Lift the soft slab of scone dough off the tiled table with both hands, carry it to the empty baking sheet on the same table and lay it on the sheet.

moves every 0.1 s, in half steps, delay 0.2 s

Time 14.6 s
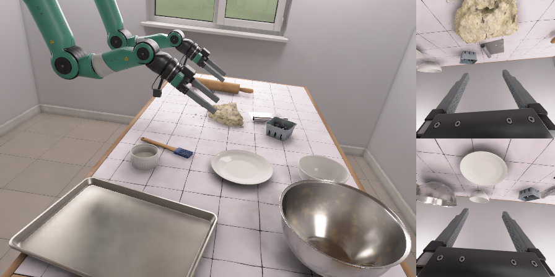C528 R514585456584554490512500599080e404565469 L526591555584554490512500599080e414565569

hold
B502503500
B509511500
B518522500
B526533500
B532541500
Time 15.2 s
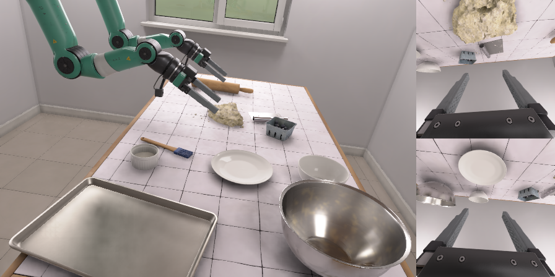C528 R516585459584554490512500599080e405565471 L528592558584554490512500599080e416565570

B536547501
B538549501
B538549500
B535545500
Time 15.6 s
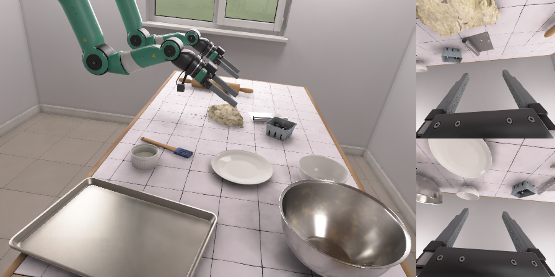C528 R533585475584554490512500599080e420565486 L544591574584554490512500599080e430565585

B530539500
B524530500
B516520500
B507509500
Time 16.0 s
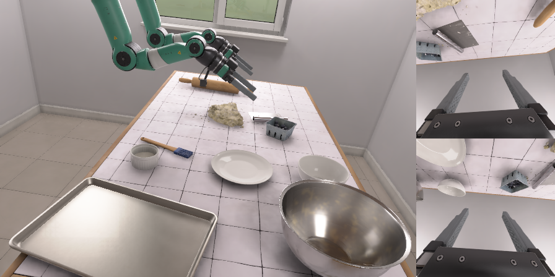C528 R549585492584554490512500599080e437565504 L561591591584554490512500599080e448565603

hold
hold
hold
hold
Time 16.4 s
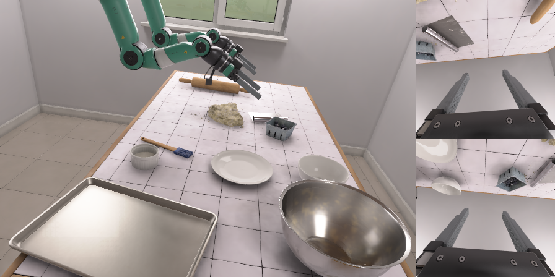C528 R553585495584554490512500599080e442565509 L564591594584554490512500599080e453565608

hold
R500498500 L500498500
R500486500e500486500 L500486500e500486500
R500468500e500468500 L500468500e500468500
R500450500e500452500 L500450500e500452500
R500442500e502448501 L500442500e500448500
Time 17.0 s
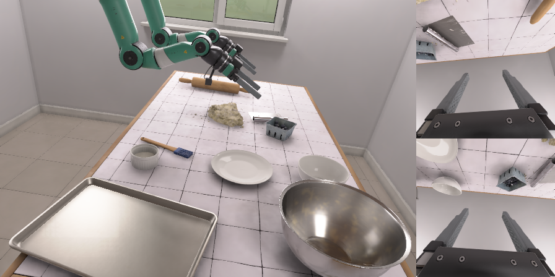C528 R552584495584554490512500599080e442565508 L564591594584554490512500599080e452565608

R500442500e502448501 L500442500e502448501
R500448500e500450500 L500448500e500450500
R500462500e497454501 L500462500e500452500
hold
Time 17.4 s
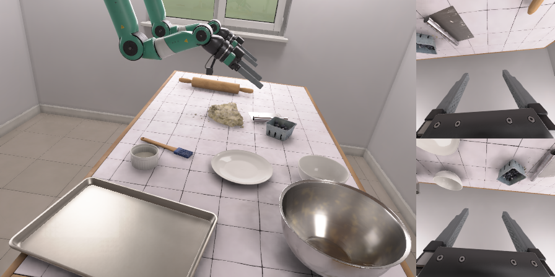C528 R552574495584554490512500599080e442556508 L564581594584554490512500599080e453556608

hold
hold
hold
hold
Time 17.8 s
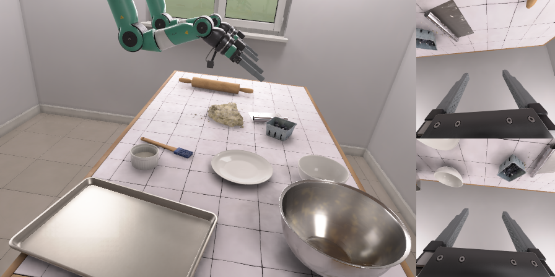C528 R553570495584554490512500599080e442550508 L564576594584554490512500599080e452550608

R494516520503498504500 L488514492499502502500
R486536540504498506500 L475530483499504506500
R475554562506496510500 L461548476498504508500
R471562570506496510500 L453554474499504511500
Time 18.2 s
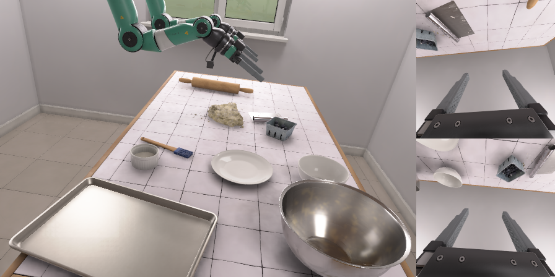C528 R552570496584554491511500599080e442550509 L564577594584554490512500599080e452550608

R464568576508496511500 L445560472499506511500
R457574579507494513500 L439564471498506513500
R449576582507494513500 L434566471498508513500
R443578581504494513500 L431566472498508513500
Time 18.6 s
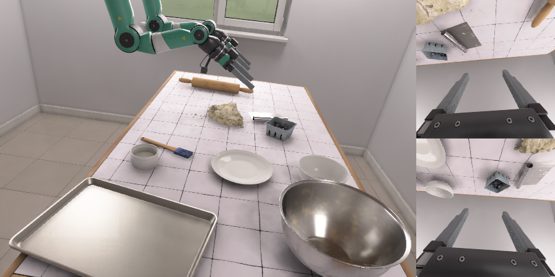C528 R548581508580559494509497600080e438551511 L556586590580559487515502599080e446552607

R438578578504494513500 L428566474498508513500
R433576574504492513500 L425564475500506513500
R432572567503492513500 L426560478500506513500
R431568561503492513500 L427558481500506513500
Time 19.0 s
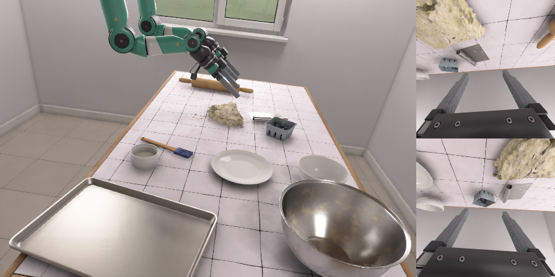C528 R536596524575566500506494600080e431553514 L542599584574565483519504598080e438554608

R434560554502492510500 L429554486500506513500
R436556546502492510500 L434548489498506513500
R441550537500492509500 L441540492499506511500
R449540530501494507500 L450534492500506509500
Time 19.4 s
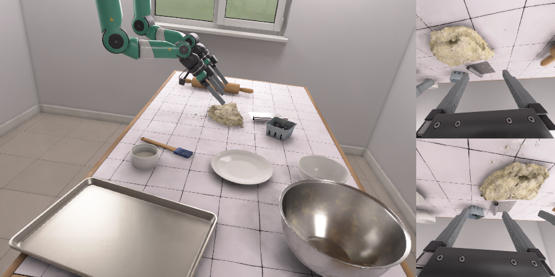C528 R524608535570572504502493600080e425554514 L529610581568571480522506597080e430554610

R466526519500496504500 L467522494
hold
hold
hold
